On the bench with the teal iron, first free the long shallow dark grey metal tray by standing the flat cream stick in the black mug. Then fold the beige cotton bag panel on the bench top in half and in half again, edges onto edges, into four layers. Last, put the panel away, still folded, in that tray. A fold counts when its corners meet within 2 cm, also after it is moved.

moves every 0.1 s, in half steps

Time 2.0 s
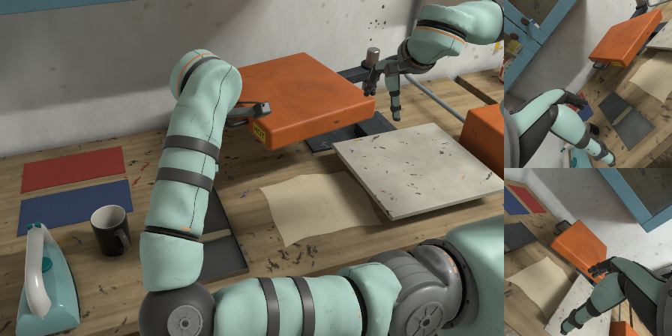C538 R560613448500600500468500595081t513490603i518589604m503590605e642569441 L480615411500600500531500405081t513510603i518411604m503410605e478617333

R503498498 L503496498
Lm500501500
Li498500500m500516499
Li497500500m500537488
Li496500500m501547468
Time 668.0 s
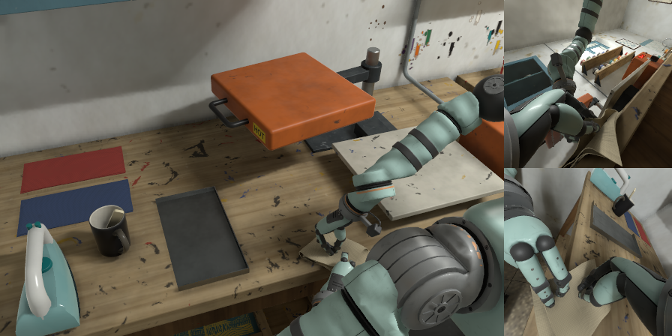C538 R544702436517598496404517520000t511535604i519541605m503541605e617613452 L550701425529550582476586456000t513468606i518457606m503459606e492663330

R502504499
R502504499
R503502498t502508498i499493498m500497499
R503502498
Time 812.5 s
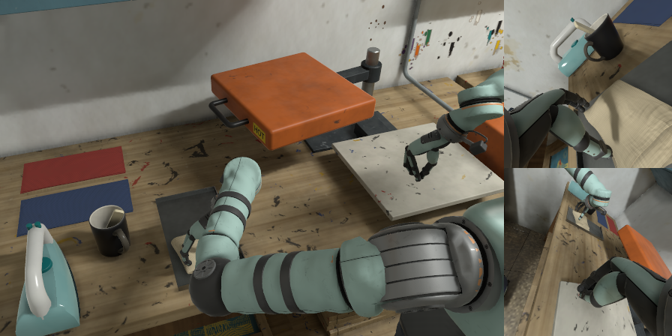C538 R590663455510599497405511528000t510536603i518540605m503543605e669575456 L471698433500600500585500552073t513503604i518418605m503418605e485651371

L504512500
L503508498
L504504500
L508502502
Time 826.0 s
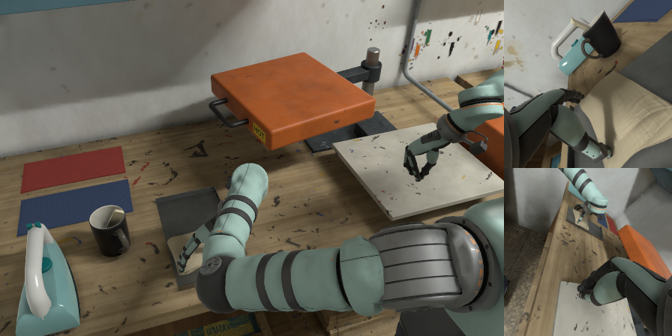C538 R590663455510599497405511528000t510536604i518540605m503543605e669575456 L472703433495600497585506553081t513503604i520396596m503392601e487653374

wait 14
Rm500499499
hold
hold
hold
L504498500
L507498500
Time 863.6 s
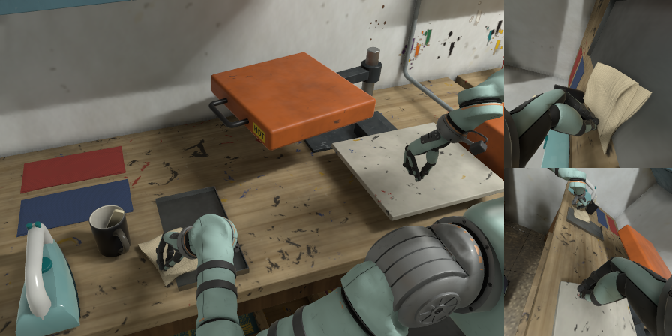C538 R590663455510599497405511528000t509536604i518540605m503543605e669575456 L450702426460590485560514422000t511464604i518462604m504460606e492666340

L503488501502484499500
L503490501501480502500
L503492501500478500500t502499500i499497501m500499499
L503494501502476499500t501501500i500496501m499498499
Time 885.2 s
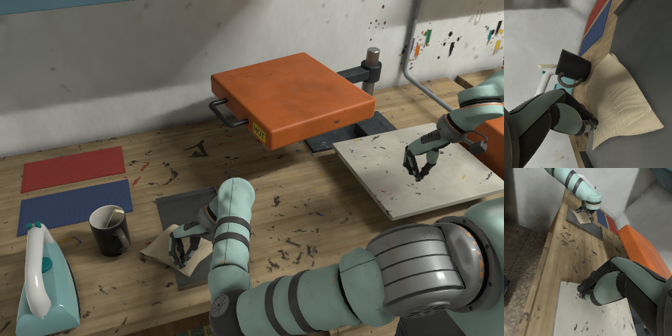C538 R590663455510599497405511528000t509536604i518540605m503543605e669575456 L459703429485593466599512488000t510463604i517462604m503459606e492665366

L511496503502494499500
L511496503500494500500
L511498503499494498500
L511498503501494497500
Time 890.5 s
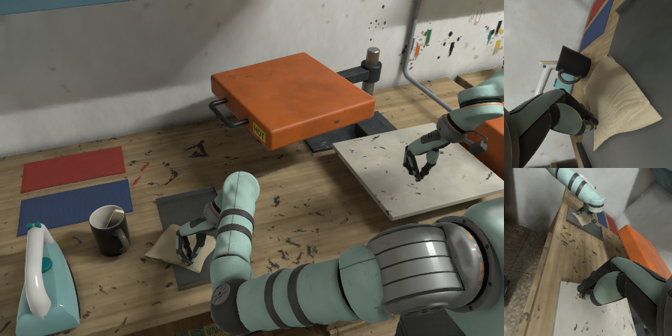C538 R590663455510599497405511528000t509536604i518540605m503543605e669575456 L463703431489593466599511497000t510463604i517462604m503459606e493663370

hold
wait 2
L503490498500502500500
L503482498500506500500
L502482496500508500500e490488495
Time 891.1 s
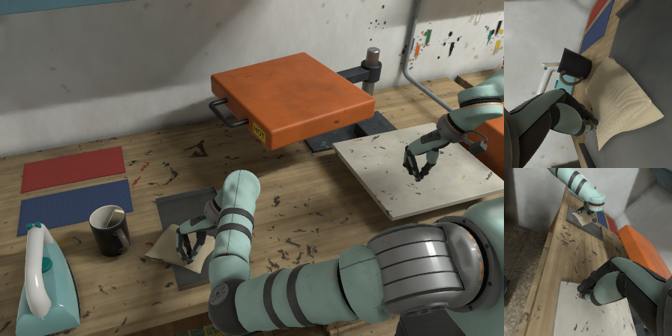C538 R590663455510599497405511528000t509536604i518540605m503543605e669575456 L463701431488593466599510494000t510463604i517462604m503459606e492663369

L502488496500506500500e490488495
L502490496501506497500e494494494
L502494496501506497500t503500500i501497501m500499498e497500495
L502494496499506498500t502501500i502496501m500498499
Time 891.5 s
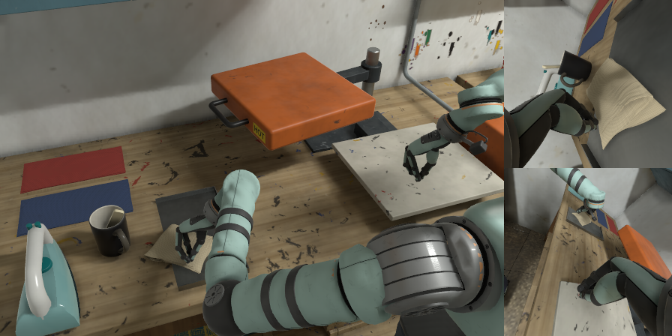C538 R590663455510599497405511528000t509536604i518540605m503543605e669575456 L463700430488594467599509489000t510464604i517461604m503458606e490661367

L501494494499508498500m500499499
L501494494501508497500t502498499i501499500
L502494496501506497500
L502494496499506498500m500501499
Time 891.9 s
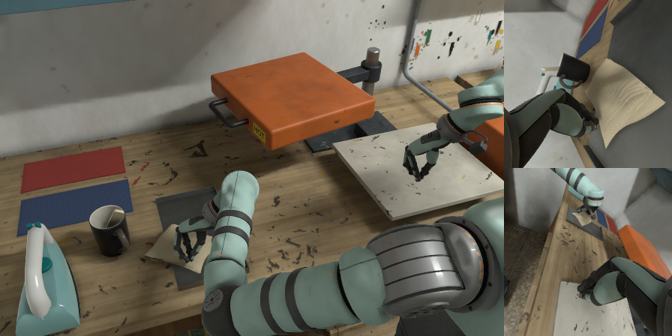C538 R590663455510599497405511528000t509536604i518540605m503543605e669575456 L463699430488594467598507484000t510464604i518461604m503457606e489661365

L503494493499506498500m500502499
L503494493499506498500t501497499
L502492496500506500500
L502494496502506499500t501498499
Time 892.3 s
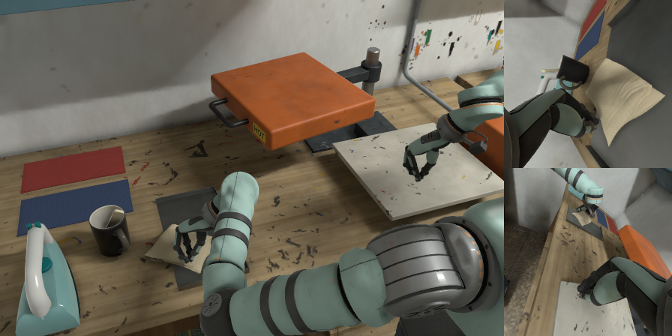C538 R590663455510599497405511528000t509536604i518540605m503543605e669575456 L463699429487594467598506479000t510464604i518461604m503458605e489661363

L502494496501506497500
L502494496499508498500i501498500
L502494496499508498500t501497499
L503494493499506498500
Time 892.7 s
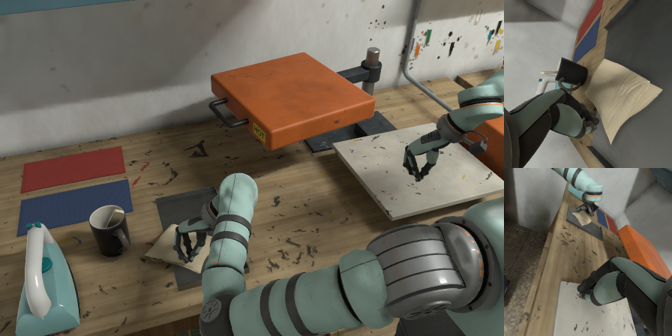C538 R590663455510599497405511528000t509536604i518540605m503543605e669575456 L463698428487594468596504473000t510464603i519461604m503458605e489662361

L503494493499506498500
hold
L502496499t501498499
hold
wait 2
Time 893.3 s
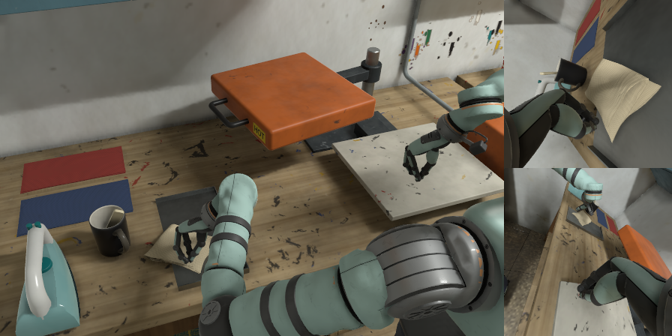C538 R590663455510599497405511528000t509536604i518540605m503543605e669575456 L463698428487594468596504471000t510464603i519461604m503458605e489662360

L503496498503500501500t501499500i501496501m500501500
L503498498504500502500t500504500i502492502m500497500
L503500498504500502500t500510501i502487503m500492500
L504500500504500502500t500511501i501489501m500491501
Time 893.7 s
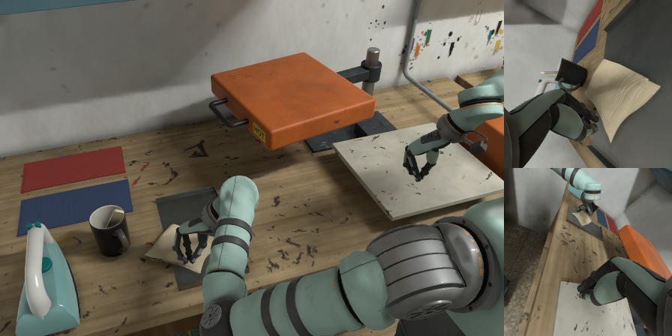C538 R590663455510599497405511528000t509536604i518540605m503543605e669575456 L463698428486594470596505472003t510470604i520455606m503453605e489662359

L504500500504500502500t501508501i501487502m501493500
L504500500504502502500t501503500i500491500
L505498497504502502500t501500500i499497499
L505498497504500502500t501499500
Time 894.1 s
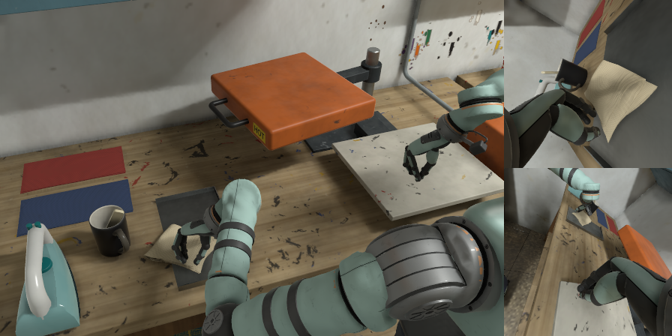C538 R590663455510599497405511528000t509536604i518540605m503543605e669575456 L464699428484595473595508471015t511474604i520446606m504448605e490664358

L503498498504500502500i499502499
L504500500502500503500
L504500500502500503500t501500500i499501500
L503500498504500502500t501499501
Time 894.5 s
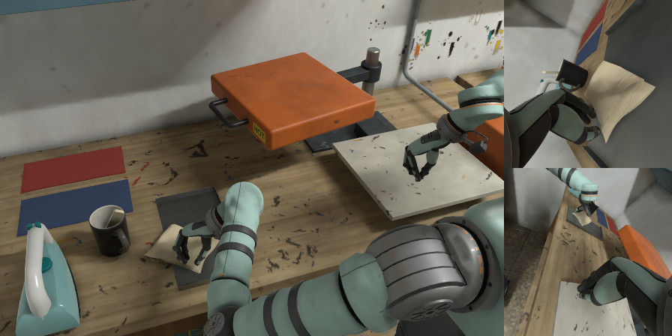C538 R590663455510599497405511528000t509536604i518540605m503543605e669575456 L464700428482595475595510471014t511474604i519448606m504448605e491665357

L503500498505500504500
L503498498505500504500t501499500
L504498500504500502500
L504500500504500502500
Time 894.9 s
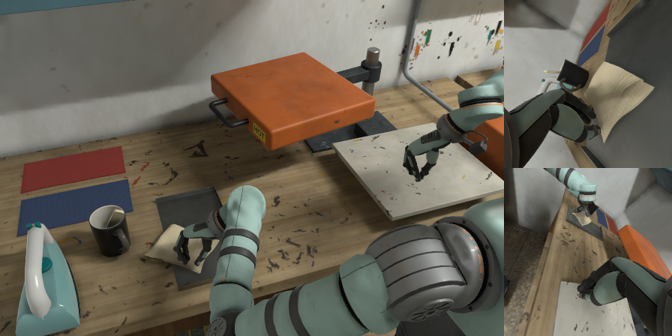C538 R590663455510599497405511528000t509536604i518540605m503543605e669575456 L464700428480596478595513472012t513473604i518448606m504448605e492666356

L503500498504500502500
L503498498504502502500
L503498498504502502500
L504500500504500502500
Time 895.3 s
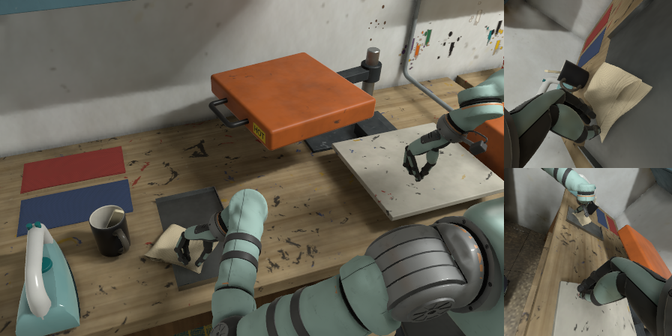C538 R590663455510599497405511528000t509536604i518540605m503543605e669575456 L465701428478596481594516471012t513473604i518448606m504448605e493667355

L504500500504500502500
L505500497504500502500
L505498497504500502500
L504498500502500503500
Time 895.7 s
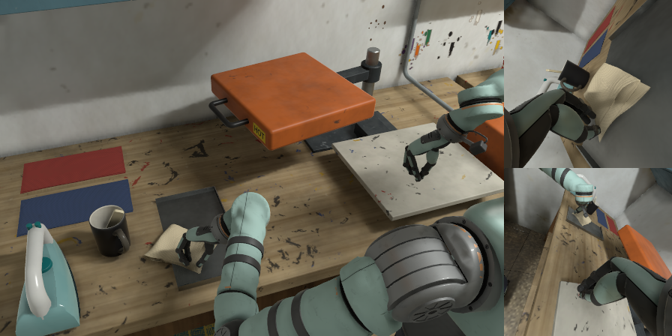C538 R590663455510599497405511528000t509536604i518540605m503543605e669575456 L465701428477596484594518472012t513473604i518448606m504448605e493668354

L504500500502500503500
L503500498504500502500
L503498498
hold
hold
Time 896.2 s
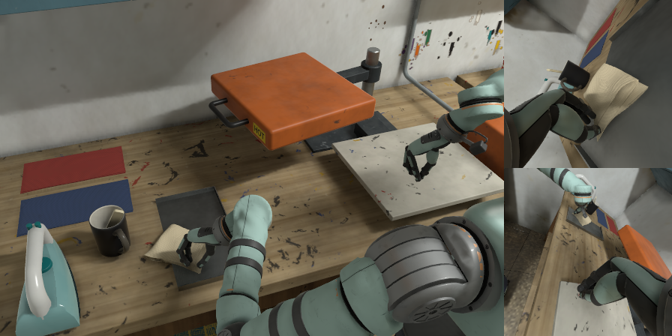C538 R590663455510599497405511528000t509536604i518540605m503543605e669575456 L466702428475596485594520472012t513473604i518448606m504448605e494669353

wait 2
L500498500
L501498502501500502500
L501498502
L500500500
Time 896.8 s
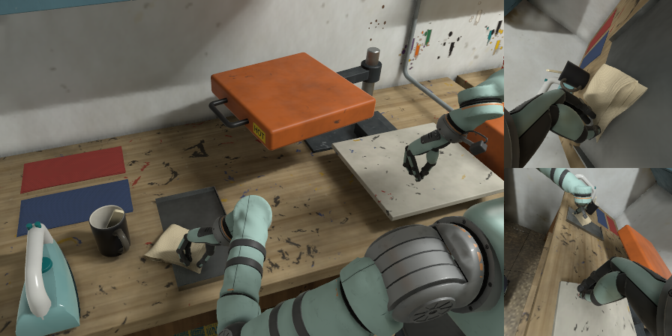C538 R590663455510599497405511528000t509536604i518540605m503543605e669575456 L465702429475596486594521472012t513473604i518448606m504448605e494670353

L502500499501500502500
hold
L502500499
L502502499
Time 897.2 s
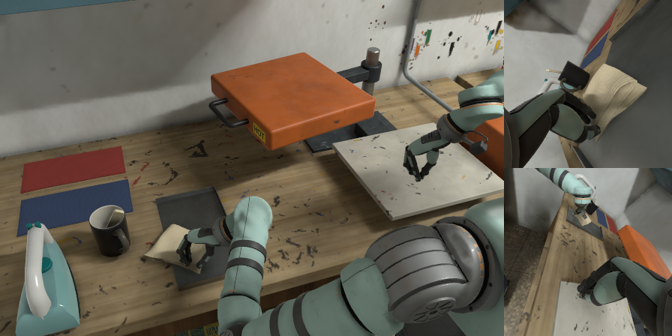C538 R590663455510599497405511528000t509536604i518540605m503543605e669575456 L465703429474596486594521472012t512472604i518448606m504448605e495670353

hold
Lt501501501
Lt501502501
Li499500499
hold
Lt501503501
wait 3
Lt502504501
L502500499499500498500
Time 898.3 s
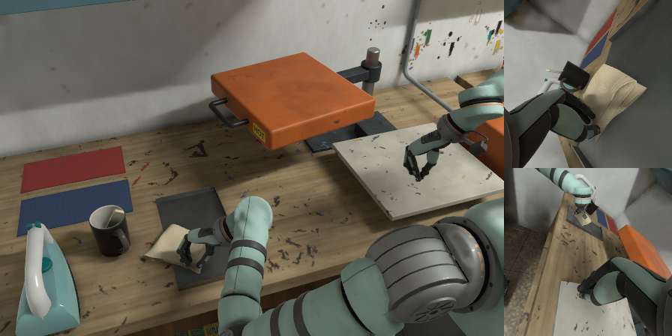C538 R590663455510599497405511528000t509536604i518540605m503543605e669575456 L465703429474596486594521472011t512472605i517448605m504448605e495670353

hold
hold
hold
L501500497499500498500t502505501
hold
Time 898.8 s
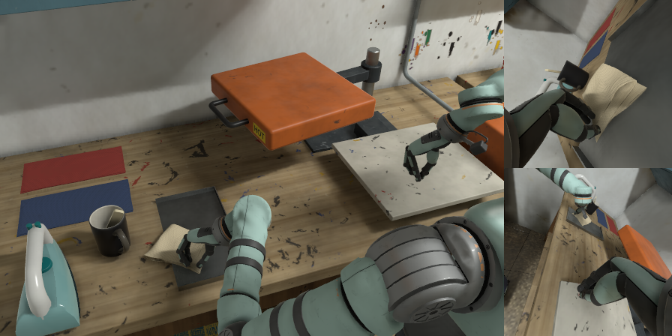C538 R590663455510599497405511528000t509536604i518540605m503543605e669575456 L465703429476596485594519472012t513472605i517448605m504448605e495670354

Lt502505500
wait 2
L502500499499500498500t501503500i501499500
Lt500496499i500502499m500502499
Lt501492499i500504499m500503499
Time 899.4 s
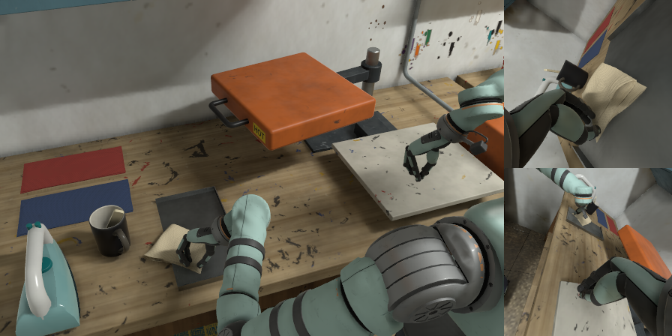C538 R590663455510599497405511528000t509536604i518540605m503543605e669575456 L465703429477596485594518472012t513473603i518448605m504448605e495670354

L502500499502500499500t501490498i500505499m500504499
L502498499
L503496498499500498500i500503499
Lt499500500i500501500
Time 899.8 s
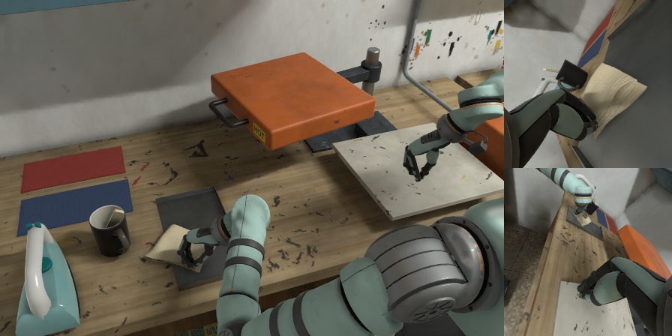C538 R590663455510599497405511528000t509536604i518540605m503543605e669575456 L465703429478596485594517472000t514464602i518452604m504452604e495670354

L502498499t499503501
Lt499504502i500499501m500499501
hold
L502498499501500497500t500503501
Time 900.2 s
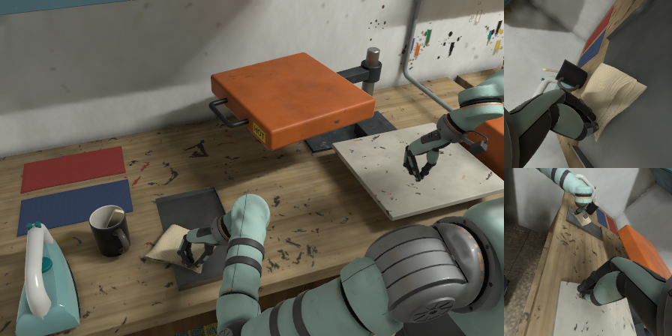C538 R590663455510599497405511528000t509536604i518540605m503543605e669575456 L465703429478596485594517472003t513467603i517452604m504451605e495670354

Lm500501500
hold
L501498497t500502501
L501498497499500498500
Lt500502501i500498501
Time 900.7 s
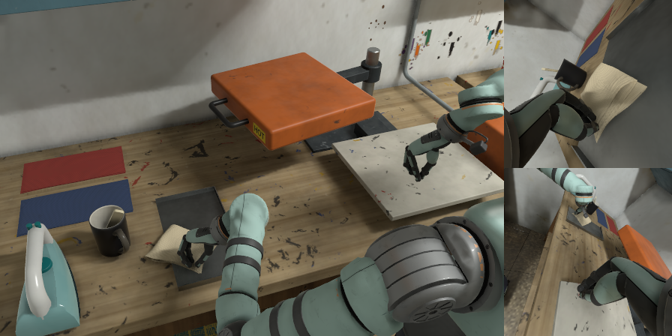C538 R590663455510599497405511528000t509536604i518540605m503543605e669575456 L465703429480597484595515472003t513468604i517452604m504452605e494669354

hold
hold
L500498500499500498500i500499500
hold
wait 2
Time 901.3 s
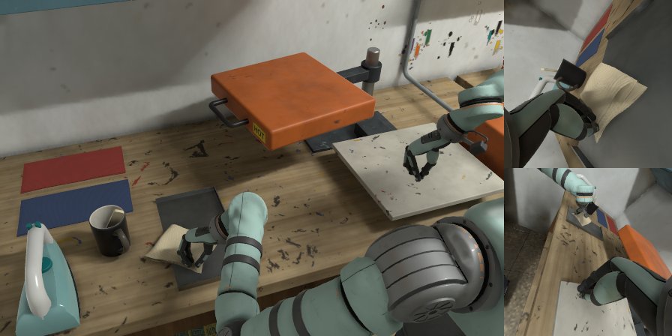C538 R590663455510599497405511528000t509536604i518540605m503543605e669575456 L465703429480597484595514472004t512468604i517452604m504452605e494669354

hold
L501498497499500498500
hold
hold
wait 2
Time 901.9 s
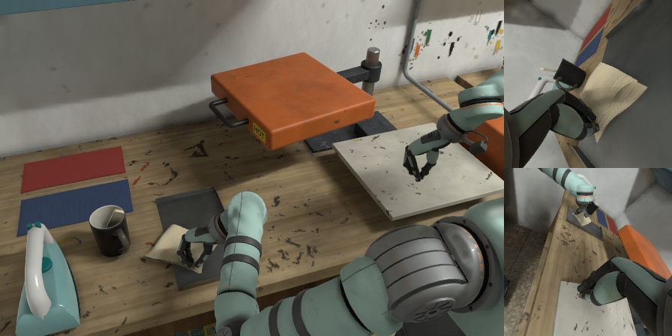C538 R590663455510599497405511528000t509536604i518540605m503543605e669575456 L465703429481597483595513472004t513468604i517452604m504452605e494669354

L502490499
L502484499
L501484497497500499500
L501486497494500499500t500504500i500497500m500496500
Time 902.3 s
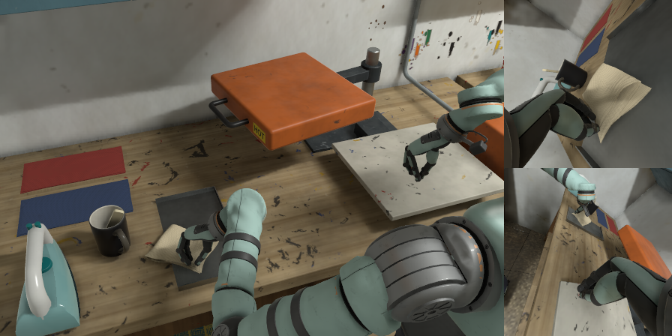C538 R590663455510599497405511528000t509536604i518540605m503543605e669575456 L465701429482597482595513471005t513469604i517451605m504452605e493668355

L499488498493500497500
L497490499493500497500
L499492498493498497500
L499492498493498497500
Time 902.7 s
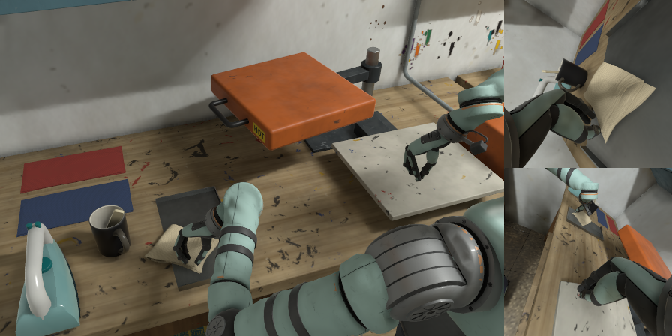C538 R590663455510599497405511528000t509536604i518540605m503543605e669575456 L464700428484596477595509472012t512473604i517448605m504448605e491665356

L499490498494500499500
L499492498493500500500
L498492497492500498500
L498490497493500497500
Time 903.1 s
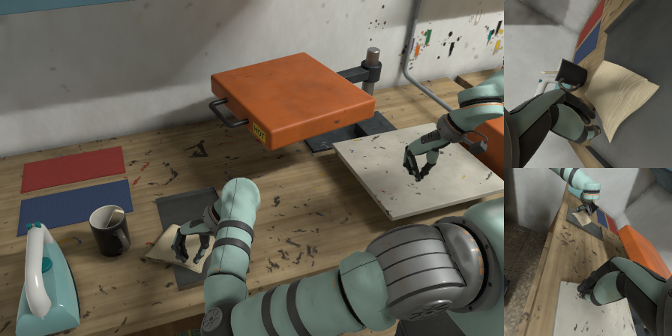C538 R590663455510599497405511528000t509536604i518540605m503543605e669575456 L464698428486595472596506471012t512473604i517448605m504448605e490663358

L499492498493500497500
L499492498494498499500
L502492499497500499500
hold
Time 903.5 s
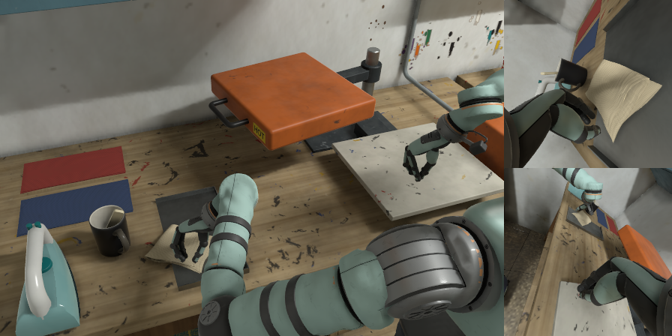C538 R590663455510599497405511528000t509536604i518540605m503543605e669575456 L463697428487594468596504471012t512473604i517448605m504448605e489661360

hold
hold
L503498498501500502500
L503500498504502502500
L506502499507504503500
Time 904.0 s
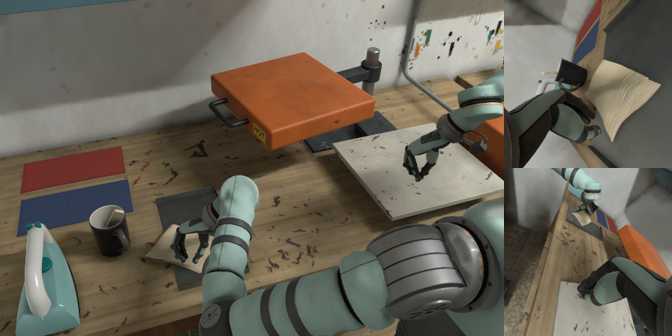C538 R590663455510599497405511528000t509536604i518540605m503543605e669575456 L463698428486594470595505470012t512473604i517448605m504448605e489662359

L506502499507504503500
L505502497505502504500
L506500499505504504500
L506500499507504503500
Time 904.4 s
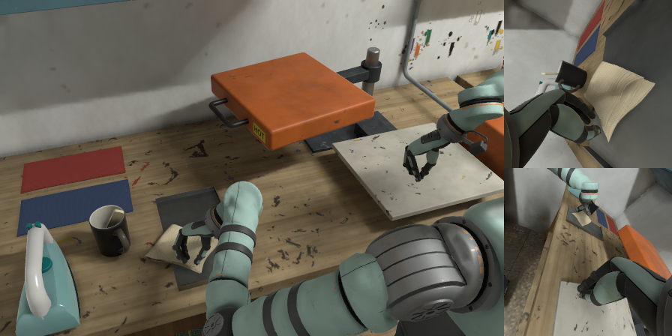C538 R590663455510599497405511528000t509536604i518540605m503543605e669575456 L464699428482595475594509468012t512473604i517448605m504448605e490664357

L505500497508502505500
L505500497506504506500
L506502499505504504500
L506502499507504503500
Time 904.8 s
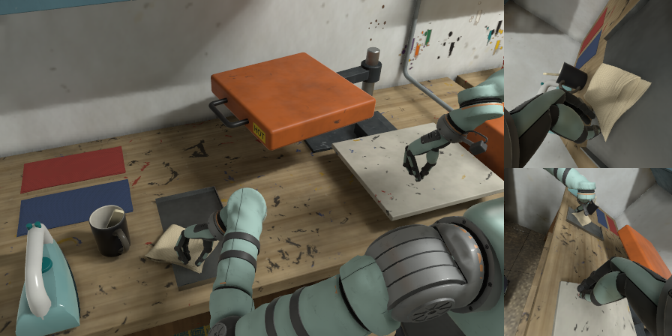C538 R590663455510599497405511528000t509536604i518540605m503543605e669575456 L465700428479596480593514466012t512473604i517448605m504448605e492666354

L506502499507502503500
L506502499507502503500
L504500500507504503500
L503500498505504504500
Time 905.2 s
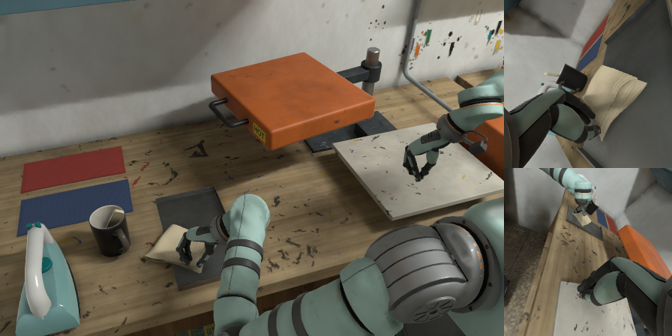C538 R590663455510599497405511528000t509536604i518540605m503543605e669575456 L465701428476596485592517464012t512473604i517448605m504448605e494669351

L505502497504504502500
L505504497504502502500
L503504498
L502504499
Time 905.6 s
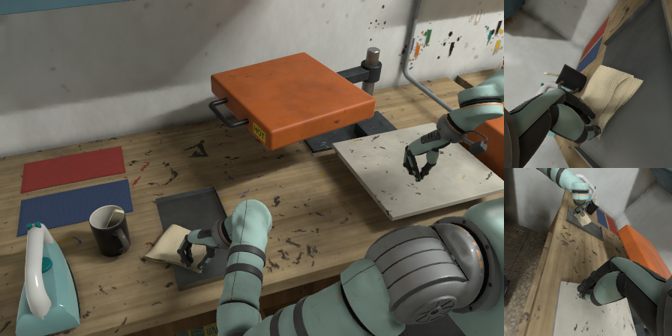C538 R590663455510599497405511528000t509536604i518540605m503543605e669575456 L466703428475596487591519464012t512473604i517448605m504448605e495670350

L502504499
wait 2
Li500500501
Lt501501501
hold
Li501501500
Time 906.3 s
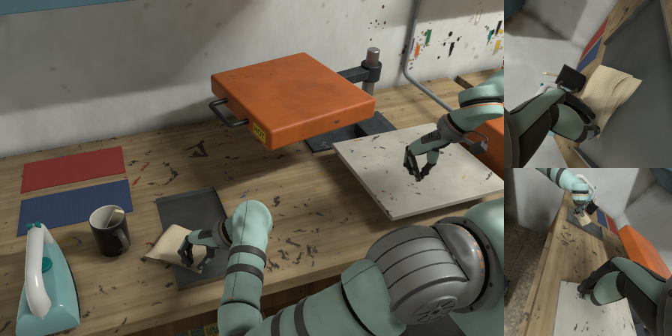C538 R590663455510599497405511528000t509536604i518540605m503543605e669575456 L466703428475596487591519464011t512472604i517448606m504448605e495670350

hold
L502500499501500502500t502502501
L502500499502500503500
L501500497502500503500
L502502496501500506500t502502500
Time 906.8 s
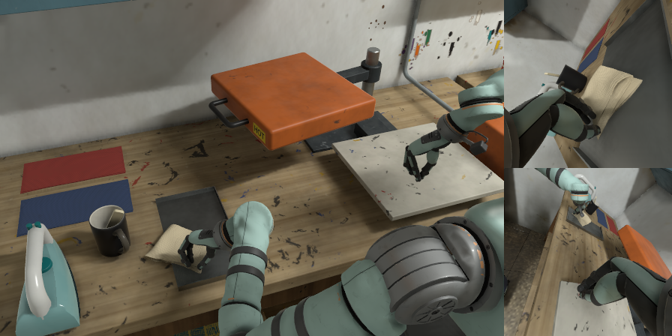C538 R590663455510599497405511528000t509536604i518540605m503543605e669575456 L466703428473596488591521464011t512472605i518449606m504448605e495671349

L503502498501500506500
L502502499502500503500t502503500
hold
L499500498501500502500t502504501i499500500
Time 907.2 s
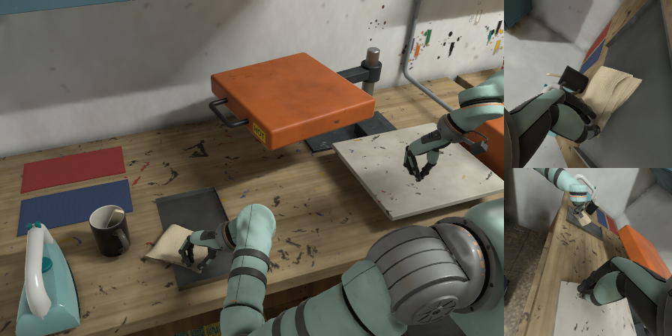C538 R590663455510599497405511528000t509536604i518540605m503543605e669575456 L466703428470595490590525464011t512472604i518449606m504448605e496671349

hold
hold
L502502499
Li501503500
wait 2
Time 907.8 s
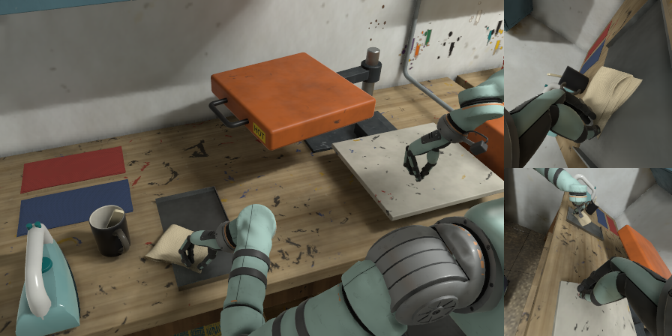C538 R590663455510599497405511528000t509536604i518540605m503543605e669575456 L466703428470595490590525464010t512472604i518450606m504448605e496671349

Li500503500
hold
Li499503500
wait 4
L501494497
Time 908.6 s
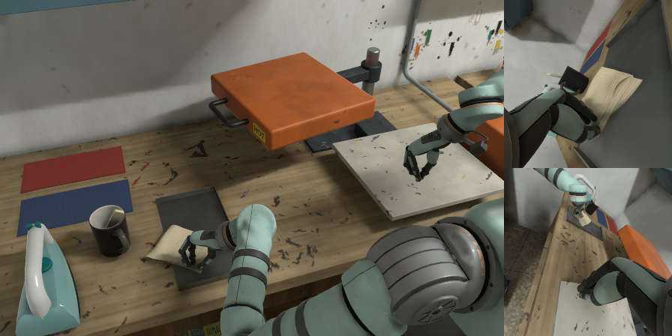C538 R590663455510599497405511528000t509536604i518540605m503543605e669575456 L466703428469595490590525464009t512472604i517453606m504448605e496671349

L501486497
L500484500497498499500
L500484500496498498500
L499486498496498498500
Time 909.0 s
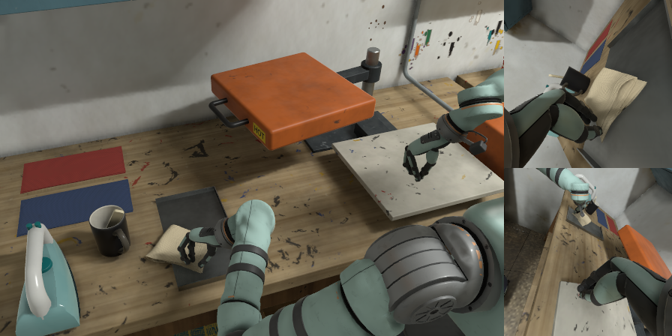C538 R590663455510599497405511528000t509536604i518540605m503543605e669575456 L466701428471595488590523464012t514475605i517454606m504448605e494670350

L499490498495496496500
L500494500494496494500
L498494501494496494500
L497494499493496497500
